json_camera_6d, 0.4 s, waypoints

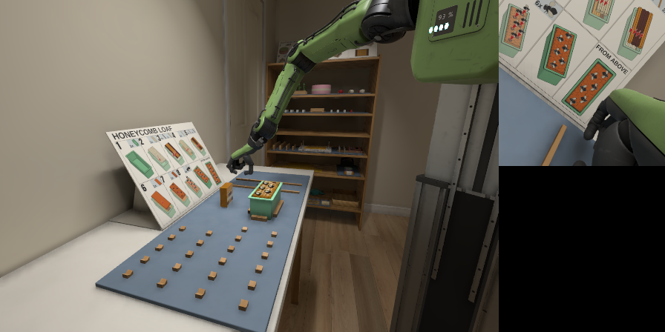R -34 38 968, 4 94 33, -95 -7 31, 17, tips 17 25 106, 17 69 107, 7 44 74, -10 40 66. Base. Camera 330, -1 -97 -25
{"arm": {"position": [-0.034, 0.038, 0.968], "rotation": [-0.321, 0.328, -0.889, -0.946, -0.074, 0.314], "gripper": 0.017, "thumb": [0.017, 0.025, 0.106], "index": [0.017, 0.069, 0.107], "middle": [0.007, 0.044, 0.074], "ring": [-0.010, 0.040, 0.066]}, "base": [0.000, 0.000, 0.000]}

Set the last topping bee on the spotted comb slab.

{"arm": {"position": [0.040, 0.032, 0.964], "rotation": [-0.709, 0.283, -0.645, -0.704, -0.321, 0.633], "gripper": 0.017, "thumb": [0.017, 0.025, 0.106], "index": [0.017, 0.070, 0.107], "middle": [0.007, 0.044, 0.074], "ring": [-0.010, 0.040, 0.066]}, "base": [0.000, 0.000, 0.000]}
